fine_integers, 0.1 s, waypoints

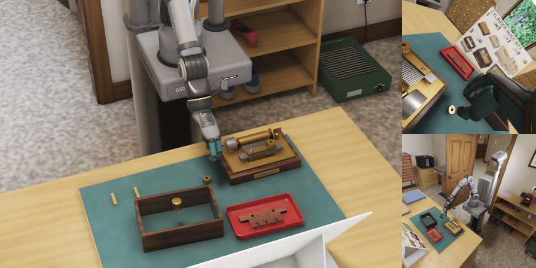R 516 -69 107, -4 -1 -100, 100 -5 -4, 29, tips 12 18 104, 20 60 105, 5 60 105. Base. Camera 1693 -472 1221, -73 23 -65, 33 94 -3
51556,-6856,10694,-22566,-21501,571,2861,1216,1841,10412,2027,5953,10513,546,5972,10466,0,0,0

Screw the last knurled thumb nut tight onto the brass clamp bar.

51742,-8030,8770,-18580,-25218,158,2889,1226,1817,10414,2026,5960,10511,544,5938,10462,-9,29,0
